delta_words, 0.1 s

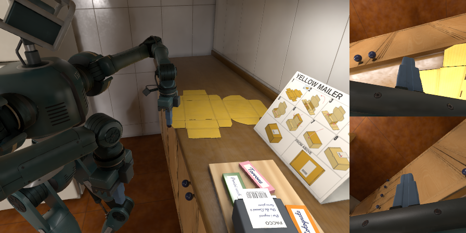R -152 452 386, 2 100 1, 30 -1 96, 0. L -33 454 772, 1 100 0, 30 0 95, 0. Base. Camera 552, -1 49 87, 100 2 0

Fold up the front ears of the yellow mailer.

R right 0 open 1 L right 0 tipaway 0 open 1 B500502501
